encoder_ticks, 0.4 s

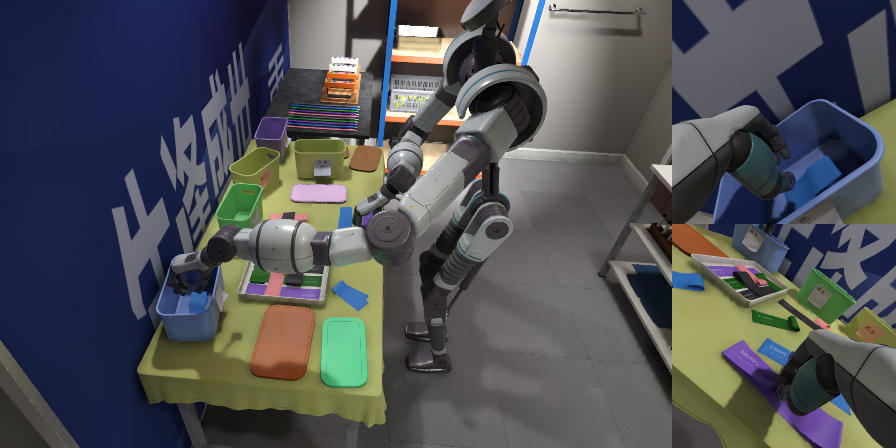R joints 32 33 -78 126 -10 -85 72, 361 38 21, 1 1 -100, 99 17 1, 0, tips 23 54 150, 30 71 155, 7 67 153. L joints 63 46 -55 60 53 -39 18, 884 500 117, 11 1 -99, -99 -6 -11, 22, tips 22 -37 153, 30 -79 154, 6 -79 155. Torso joints 548. Base. Camera 384 1386 1125, 6 -78 -63, -100 -9 2
2411,2419,1157,3485,1939,1078,2868,0,23,54,150,30,71,155,7,67,153,2763,2576,1420,2732,2654,1606,2250,22,22,-37,153,30,-79,154,6,-79,155,548,0,0,2048

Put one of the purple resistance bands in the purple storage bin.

2419,2417,1168,3503,1959,1055,2853,0,28,93,127,29,37,137,7,52,145,2769,2588,1425,2756,2652,1586,2259,22,22,-36,153,30,-79,154,5,-79,155,548,0,0,2048
